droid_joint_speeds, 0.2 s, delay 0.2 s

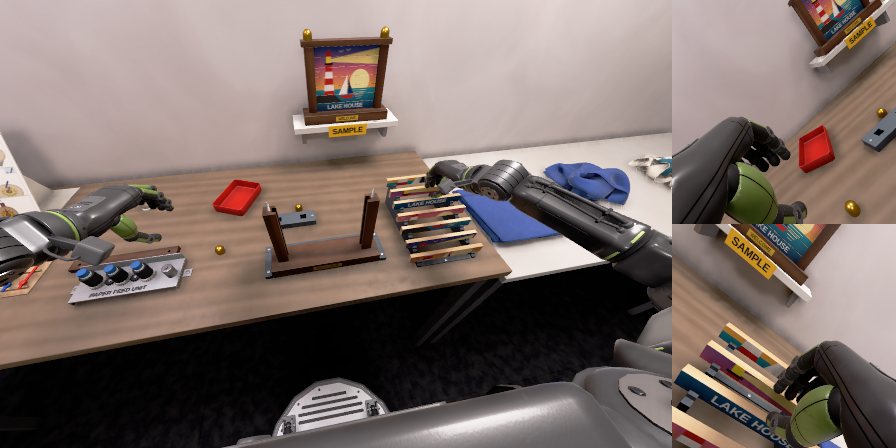R joints 51 71 -54 102 47 -41 38, 573 -375 130, 33 2 -94, 94 5 33, 20, tips 15 29 124, 21 64 125, 4 65 125, -12 65 122, -27 67 109. L joints 87 89 -84 133 50 -42 50, 458 291 223, 41 -10 -91, -88 21 -42, 49, tips 14 -15 124, 20 -78 126, 4 -79 125, -12 -79 122, -28 -81 109. Torso joints 436. Base. Camera 100 -12 554, 66 -10 -74, -15 -99 0

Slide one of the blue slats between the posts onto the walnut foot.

[-0.01, -0.01, 0.00, -0.01, -0.01, 0.01, 0.00, 0.79, 0.000, 0.000, 0.000, 0.000, 0.000, 0.000, 0.000, 0.000, 0.000, 0.000, 0.000, 0.000, 0.000, 0.000, 0.000, 0.00, 0.00, 0.00, 0.00, 0.00, 0.00, 0.00, 0.49, 0.000, 0.000, 0.000, 0.000, 0.000, 0.000, 0.000, 0.000, 0.000, 0.000, 0.000, 0.000, 0.000, 0.000, 0.000, 0.000, 0.000, 0.000, 0.00]
